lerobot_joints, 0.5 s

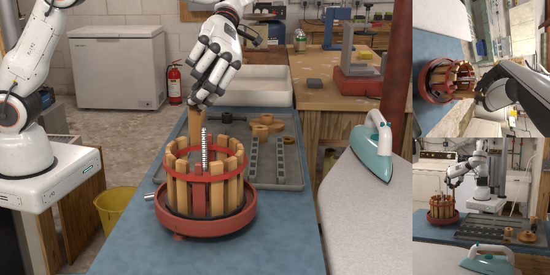R joints -21 24 75 -94 125 16, 591 8 264, -47 -41 -78, 61 -79 5, 7, tips 21 51 177, 34 79 178, 9 80 178, -15 61 80, -31 60 72. Torso joints 510. Base. Camera 941 -816 538, -34 86 -38, 93 36 -2
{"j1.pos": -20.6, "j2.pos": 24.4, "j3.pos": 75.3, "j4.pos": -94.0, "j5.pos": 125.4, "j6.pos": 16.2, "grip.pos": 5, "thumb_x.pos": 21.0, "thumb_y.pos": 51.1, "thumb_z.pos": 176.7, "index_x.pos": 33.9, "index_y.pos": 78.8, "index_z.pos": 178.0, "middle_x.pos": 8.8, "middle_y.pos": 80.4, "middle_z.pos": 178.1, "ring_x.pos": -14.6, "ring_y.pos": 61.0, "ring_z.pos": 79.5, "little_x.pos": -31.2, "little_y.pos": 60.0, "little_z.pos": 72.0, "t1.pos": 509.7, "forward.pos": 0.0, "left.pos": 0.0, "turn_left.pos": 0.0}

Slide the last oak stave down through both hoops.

{"j1.pos": -20.7, "j2.pos": 26.2, "j3.pos": 83.2, "j4.pos": -87.5, "j5.pos": 115.8, "j6.pos": 29.3, "grip.pos": 0, "thumb_x.pos": 22.0, "thumb_y.pos": 62.6, "thumb_z.pos": 173.7, "index_x.pos": 32.4, "index_y.pos": 72.1, "index_z.pos": 175.5, "middle_x.pos": 8.1, "middle_y.pos": 75.1, "middle_z.pos": 176.1, "ring_x.pos": -14.9, "ring_y.pos": 61.5, "ring_z.pos": 79.3, "little_x.pos": -30.6, "little_y.pos": 59.9, "little_z.pos": 71.9, "t1.pos": 509.7, "forward.pos": 0.1, "left.pos": 0.1, "turn_left.pos": 0.0}
